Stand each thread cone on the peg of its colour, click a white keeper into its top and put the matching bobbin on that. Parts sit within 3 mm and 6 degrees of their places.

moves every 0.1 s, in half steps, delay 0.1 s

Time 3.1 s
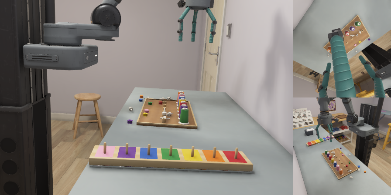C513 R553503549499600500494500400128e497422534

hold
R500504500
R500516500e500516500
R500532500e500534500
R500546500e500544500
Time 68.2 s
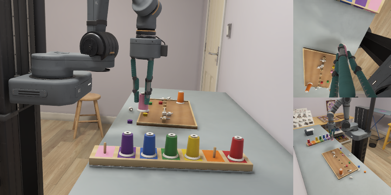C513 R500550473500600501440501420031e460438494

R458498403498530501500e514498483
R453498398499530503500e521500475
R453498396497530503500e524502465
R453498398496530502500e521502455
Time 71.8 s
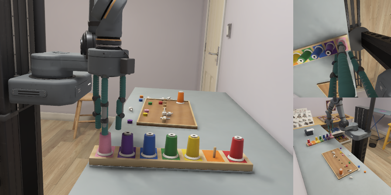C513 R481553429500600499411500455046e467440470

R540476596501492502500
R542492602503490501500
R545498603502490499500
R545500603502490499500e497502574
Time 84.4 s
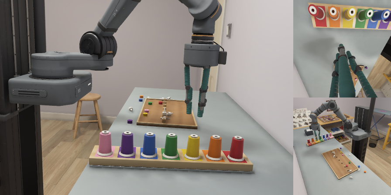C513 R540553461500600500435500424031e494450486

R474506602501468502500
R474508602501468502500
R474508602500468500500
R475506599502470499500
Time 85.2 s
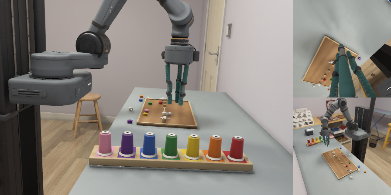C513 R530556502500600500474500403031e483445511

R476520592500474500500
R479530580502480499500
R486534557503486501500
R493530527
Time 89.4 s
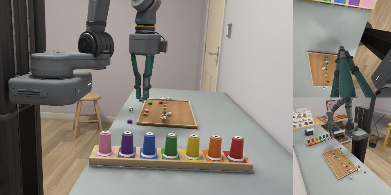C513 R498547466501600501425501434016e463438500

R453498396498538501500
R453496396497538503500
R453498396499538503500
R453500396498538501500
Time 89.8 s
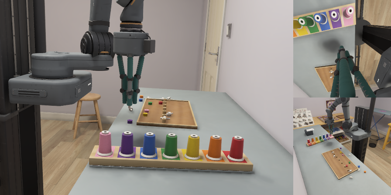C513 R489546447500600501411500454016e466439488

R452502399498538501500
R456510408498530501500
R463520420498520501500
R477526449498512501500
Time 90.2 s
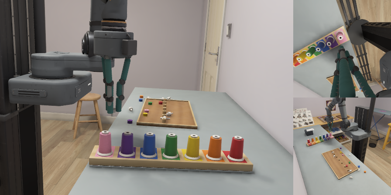C513 R479548426500600501403500477016e467441471

R491526480
R499516498
hold
hold
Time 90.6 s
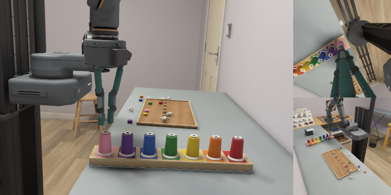C513 R477552422500600500402500481016e467442468

hold
hold
hold
hold
R504506500
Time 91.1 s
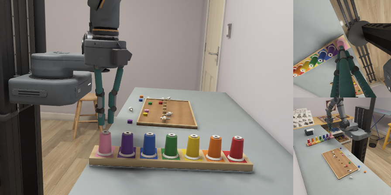C513 R477552422500600500402500480016e467442468

R507512501
R505514502
R503512501
R500510500
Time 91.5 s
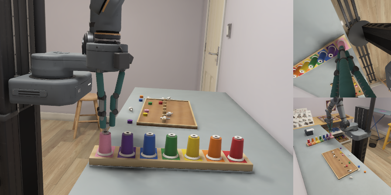C513 R478555422500600500402500480016e468443466

R499510498
hold
hold
hold
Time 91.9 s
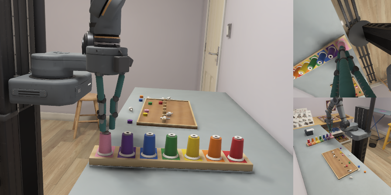C513 R478556422500600500402500480016e468443465

R500508500
R500516500
R500516500
R500514500
R500518500
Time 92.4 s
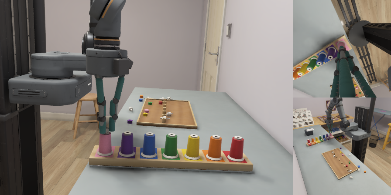C513 R478558422500600500402500480016e468443464

R502522499
R502524499
hold
R502516499
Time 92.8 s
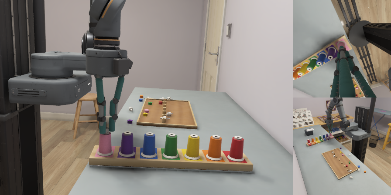C513 R478558422500600500402500480016e469443464

R501506502
R501496502
R500488500
R500488500
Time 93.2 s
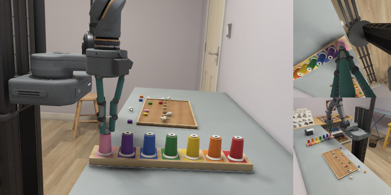C513 R478557422500600500402500480016e468443465

hold
hold
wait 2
R500506500
R500512500500500500512
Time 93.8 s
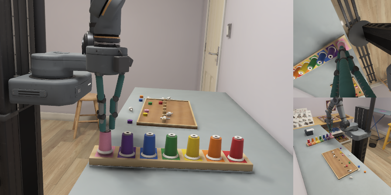C513 R478557422500600500402500480016e468443465

hold
hold
R500500500
R500498500
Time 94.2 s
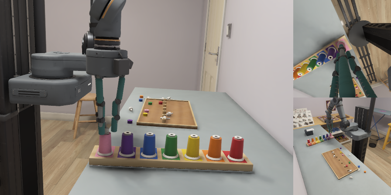C513 R478558422500600500402500480029e468443464

R500478500
R502454505500500500506
R511444534499502498500
R523448564500504500500
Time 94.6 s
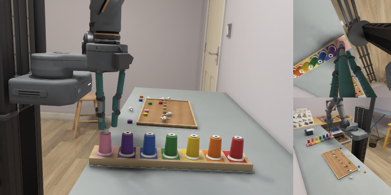C513 R479550425500600500402500481033e467441472

R530468590500506500500
R536490602502508499500
R537504604502508499500
R537512604503508501500
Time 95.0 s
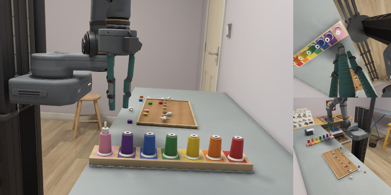C513 R486546445501600499401500486035e465439490

R537516604503508501500
R537516604502508499500
R537516604502508499500
R536516602502508499500e491504548
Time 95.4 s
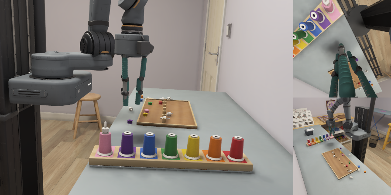C513 R493549465500600500400500491035e462438502

R536516602501508497500e495506546
R537516604501508497500
R536518602502508499500
R537524600502508499500
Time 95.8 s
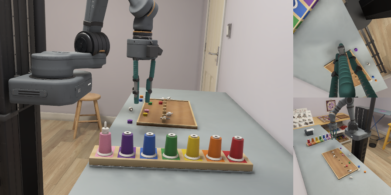C513 R500552487500600499400500497035e463440510

R537532600501508497500
R533538597501508497500
R529550582504508498500
R524558562
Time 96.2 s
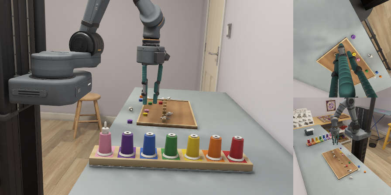C513 R507560508499600499400499503035e470443517

R515550533501502497500
R508534512
R503516501
R501506497
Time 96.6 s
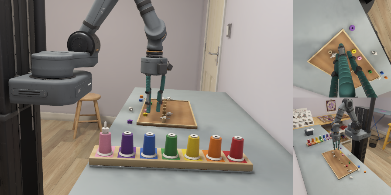C513 R510569514500600499400500505035e477447519

hold
hold
hold
R499516503502502499500
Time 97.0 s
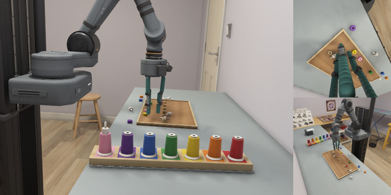C513 R510570514500600500400500505035e477447518

R500530504503504501500
R499532503
R501524502
R507512501
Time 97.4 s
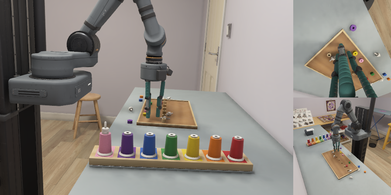C513 R510576515499600501400499507035e482450518

R515504500
R521500497
R521500497
R519500498
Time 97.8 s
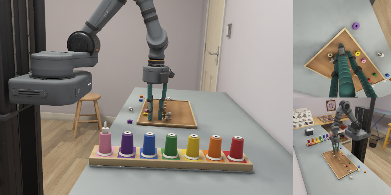C513 R514576514500600501400500507035e484451517

R518500501
hold
hold
R497500499
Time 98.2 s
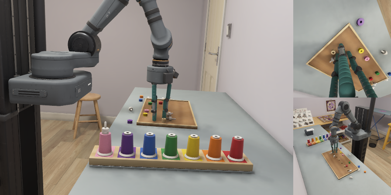C513 R516576515500600501400500507035e486452517

R497496499
R497484499
R502472499
R528470498
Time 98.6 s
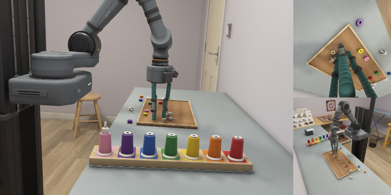C513 R516573514500600501400500507035e483450517

R554476497
R565488497
R557496496
R540500497
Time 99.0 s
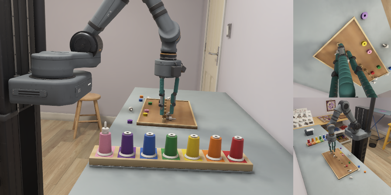C513 R528570514499600501400499507035e489452516

R526500499
R513500499
hold
hold
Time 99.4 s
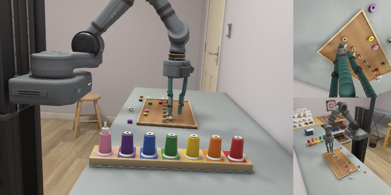C513 R531570513499600501400499507035e491453516

hold
hold
R503518501499498498500
R503536503497496499500
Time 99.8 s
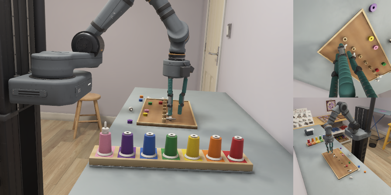C513 R531570513500600501400500506035e491453516

R501538502
R501528502
R498514501
hold
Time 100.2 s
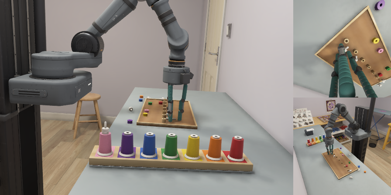C513 R532577514500600500400500505035e495457516

R499500498
R499500498500500500466
hold
R500500500
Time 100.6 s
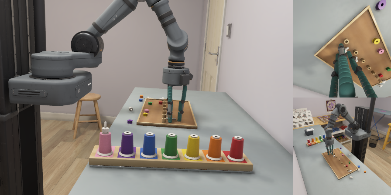C513 R531577514500600500400500505028e495456516

hold
hold
hold
hold
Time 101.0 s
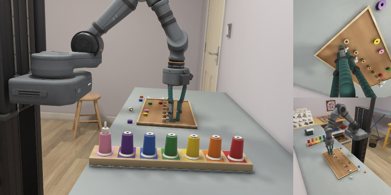C513 R531577514500600500400500505021e495457516

hold
hold
hold
hold
R500478500
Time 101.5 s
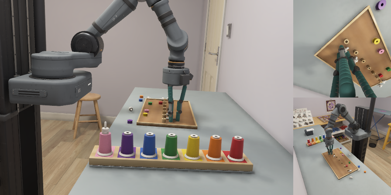C513 R531577514500600500400500505021e495457516

R498454496504498498500
R493432485511490495500
R488424473518484492500
R484432461524480491500
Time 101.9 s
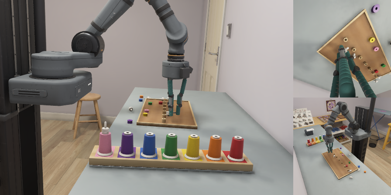C513 R531566512503600505400503500021e486448512

R478448453528476489500
R478460446529474487500
R476468443527476483500
R473474442526476484500
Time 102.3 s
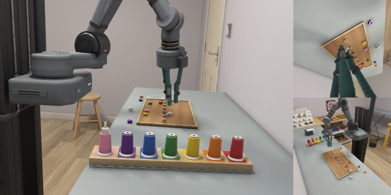C513 R526554500512595528403517483021e478443499

R473478440525476482500
R474482439524476480500
R474484439525478478500e504514417
R472488438525478478500
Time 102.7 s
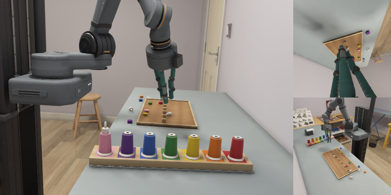C513 R520550487520586548411536473021e478444483

R471490436522478477500
R473492436521480475500
R474494437521480475500
R474494437523482474500
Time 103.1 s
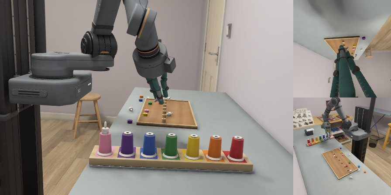C513 R515548475526574562422554469021e478449460

R474494437522482472500
R473496436522484470500
R471496436520486471500
R471496436520486471500
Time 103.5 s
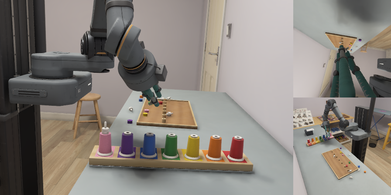C513 R509547461531556577440574471021e475459435

R474494437521488469500
R474494437520490467500
R473496436520492467500
R473496436520492467500
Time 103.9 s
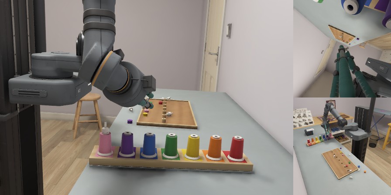C513 R503545447535536587461590479021e470471413

R473494436520494467500
R473496436520496467500
R471498436518496468500
R471506432517498470500
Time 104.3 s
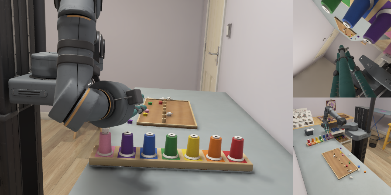C513 R497544433537513592486599492021e464487395

R473516431513500476500
R481524454509500487500
R492526482
R500516500
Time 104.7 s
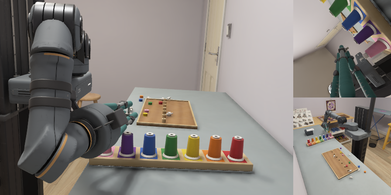C513 R491549421537499593500600501021e459500385

hold
R500500500497500499500
hold
R500500500500500500500
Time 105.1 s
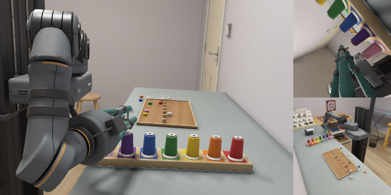C513 R492549421537500593500600500021e459500386

hold
hold
R501508497
R503516497
R503520497
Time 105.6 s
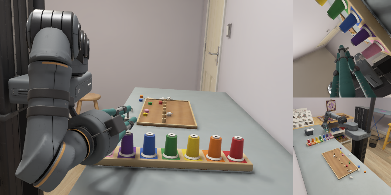C513 R492550421537500593500600500021e459502385

R501520497
R500516500
R500514500
hold
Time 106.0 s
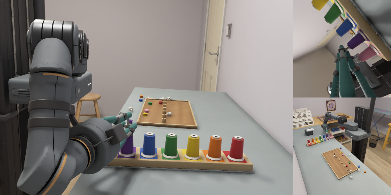C513 R492554421537500593500600500021e459506385

hold
hold
R500508500
R500516500
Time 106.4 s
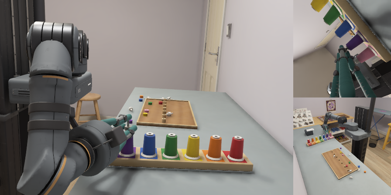C513 R492555420537500593500600500021e459507385

R500516500
R499512498
R500516500
R500520500
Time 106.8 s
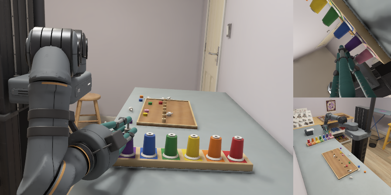C513 R492557420538498592501600502021e458509384

R500520500
hold
R500514500
R500506500
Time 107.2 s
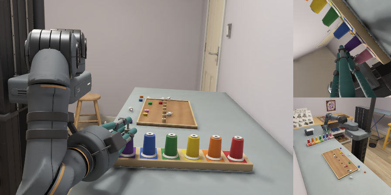C513 R492557420538498592501600502021e458510384

R500496500
R500488500
R500488500
R500494500
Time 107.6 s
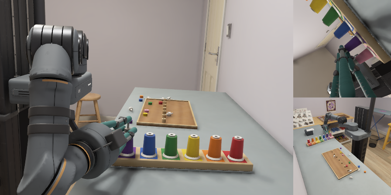C513 R492555420537500593500600500021e459506385

hold
hold
hold
R500506500
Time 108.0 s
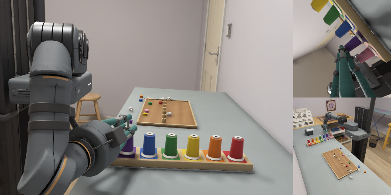C513 R492555420537500593500600500021e459506385

R500512500500500500511
R500510500
hold
hold
